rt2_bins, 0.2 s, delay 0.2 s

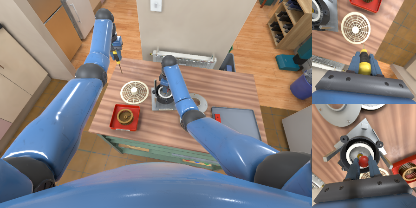R 613 -75 140, -1 0 -100, -90 43 1, 28. L 738 214 290, 0 0 -100, 1 100 0, 27. Base. Head -1 61. Camera 97 -1 873, 49 -1 -87, -2 -100 0

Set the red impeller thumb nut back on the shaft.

0 129 128 127 128 128 128 252 128 128 128 128 128 128 254 128 128 128 128 128
